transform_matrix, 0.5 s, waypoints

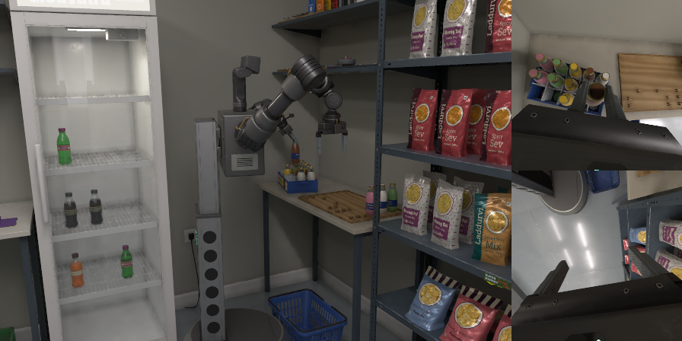R 398 -289 1203, -1 0 -100, 96 28 -1, 110. L 467 657 1125, 62 4 -78, 5 -100 0, 29. Base. Camera -184 -2096 1499, 14 97 -20, 99 -15 -2
right matrix: -0.279 0.960 -0.007 0.398 0.960 0.279 0.002 -0.289 0.003 -0.006 -1.000 1.203; gripper: 0.110
left matrix: 0.784 0.054 0.619 0.467 0.041 -0.999 0.036 0.657 0.620 -0.003 -0.785 1.125; gripper: 0.029
base: 0.000 0.000 0.000

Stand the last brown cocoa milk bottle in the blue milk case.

right matrix: -0.279 0.960 -0.006 0.398 0.960 0.279 0.001 -0.289 0.003 -0.006 -1.000 1.203
left matrix: 0.783 0.070 0.618 0.436 0.054 -0.998 0.044 0.683 0.620 -0.001 -0.785 1.056; gripper: 0.019
